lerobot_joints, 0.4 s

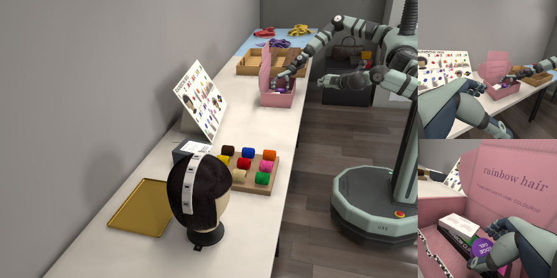R joints 106 30 40 88 -5 2 -31, 609 -60 47, 1 56 -83, 96 24 17, 59, tips 13 3 105, 18 74 106, 4 75 106, -11 76 102. L joints 108 113 91 129 43 -39 -39, 341 284 229, -8 -83 -56, -98 16 -10, 81, tips 13 10 103, 18 -89 104, 3 -89 105, -11 -90 102. Torso joints 641. Base. Camera 378 1671 769, 32 -80 -51, -94 -33 -8
{"right_j1.pos": 106.1, "right_j2.pos": 29.5, "right_j3.pos": 40.3, "right_j4.pos": 88.4, "right_j5.pos": -5.3, "right_j6.pos": 2.1, "right_j7.pos": -30.6, "right_grip.pos": 73, "right_thumb_x.pos": 13.1, "right_thumb_y.pos": 3.1, "right_thumb_z.pos": 104.8, "right_index_x.pos": 17.9, "right_index_y.pos": 74.5, "right_index_z.pos": 105.8, "right_middle_x.pos": 3.6, "right_middle_y.pos": 75.1, "right_middle_z.pos": 105.6, "right_ring_x.pos": -10.7, "right_ring_y.pos": 75.8, "right_ring_z.pos": 101.8, "left_j1.pos": 107.5, "left_j2.pos": 113.0, "left_j3.pos": 91.4, "left_j4.pos": 128.5, "left_j5.pos": 42.7, "left_j6.pos": -39.3, "left_j7.pos": -38.9, "left_grip.pos": 100, "left_thumb_x.pos": 12.6, "left_thumb_y.pos": 10.3, "left_thumb_z.pos": 103.3, "left_index_x.pos": 17.8, "left_index_y.pos": -89.0, "left_index_z.pos": 104.3, "left_middle_x.pos": 3.3, "left_middle_y.pos": -89.5, "left_middle_z.pos": 105.3, "left_ring_x.pos": -10.6, "left_ring_y.pos": -90.0, "left_ring_z.pos": 102.1, "t1.pos": 640.9, "forward.pos": 0.0, "left.pos": 0.0, "turn_left.pos": 0.0}

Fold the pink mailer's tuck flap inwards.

{"right_j1.pos": 119.6, "right_j2.pos": 33.1, "right_j3.pos": 41.0, "right_j4.pos": 93.7, "right_j5.pos": 2.1, "right_j6.pos": -3.0, "right_j7.pos": -24.1, "right_grip.pos": 63, "right_thumb_x.pos": 13.1, "right_thumb_y.pos": 8.1, "right_thumb_z.pos": 104.8, "right_index_x.pos": 17.9, "right_index_y.pos": 73.6, "right_index_z.pos": 105.8, "right_middle_x.pos": 3.7, "right_middle_y.pos": 73.1, "right_middle_z.pos": 105.6, "right_ring_x.pos": -10.7, "right_ring_y.pos": 73.8, "right_ring_z.pos": 101.8, "left_j1.pos": 108.4, "left_j2.pos": 94.6, "left_j3.pos": 88.9, "left_j4.pos": 122.5, "left_j5.pos": 39.4, "left_j6.pos": -25.1, "left_j7.pos": -30.2, "left_grip.pos": 95, "left_thumb_x.pos": 12.7, "left_thumb_y.pos": 4.0, "left_thumb_z.pos": 104.4, "left_index_x.pos": 17.7, "left_index_y.pos": -82.6, "left_index_z.pos": 105.2, "left_middle_x.pos": 3.3, "left_middle_y.pos": -83.3, "left_middle_z.pos": 105.2, "left_ring_x.pos": -10.5, "left_ring_y.pos": -83.4, "left_ring_z.pos": 102.2, "t1.pos": 641.0, "forward.pos": 0.0, "left.pos": -0.1, "turn_left.pos": 0.0}
